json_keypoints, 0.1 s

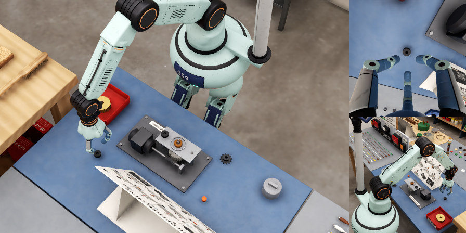R 523 -82 95, 0 1 -100, 10 99 1, 40, tips 0 -28 147, 24 15 147, -24 14 146. Base. Camera 1095 720 1711, -43 -33 -84, -60 80 0
{"arm": {"points": [522.2, -82.5, 214.6, 519.6, -111.5, 94.3, 525.8, -51.6, 94.8], "thumb": [0.0, -28.0, 146.7], "index": [24.2, 14.7, 146.8], "middle": [-24.3, 14.0, 146.3]}, "base": [0.0, 0.0, 0.000]}

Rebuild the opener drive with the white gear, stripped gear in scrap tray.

{"arm": {"points": [522.6, -83.1, 175.1, 521.9, -112.8, 55.0, 526.5, -52.6, 55.3], "index": [24.1, 14.7, 146.9], "middle": [-24.7, 14.1, 146.4]}, "base": [-0.2, -0.1, 0.000]}
